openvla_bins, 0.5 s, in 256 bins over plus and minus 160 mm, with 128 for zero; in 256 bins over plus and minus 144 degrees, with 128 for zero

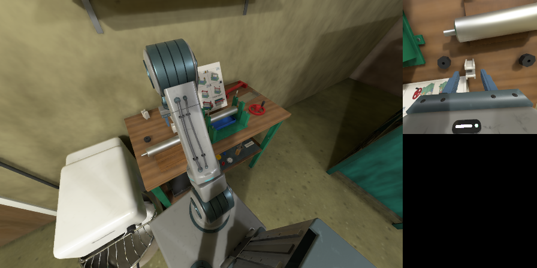R -165 -68 790, 0 64 77, -90 34 -29, 50. Base. Head -38 50. Camera 635, 0 -65 -76

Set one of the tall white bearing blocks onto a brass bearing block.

127 146 150 128 128 128 117 128 128 128 128 128
